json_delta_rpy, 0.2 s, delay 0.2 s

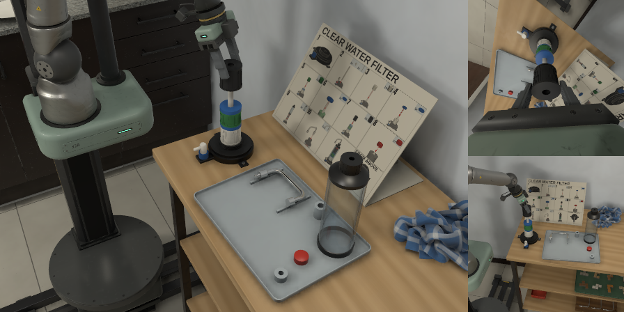R 329 350 257, 28 20 -94, -58 82 0, 55. Base. Camera 1289 -148 906, -67 35 -65, 47 88 0

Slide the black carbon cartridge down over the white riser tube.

{"arm": {"position": {"x": 0.1, "y": 0.1, "z": -23.2}, "grip": 0.45}}
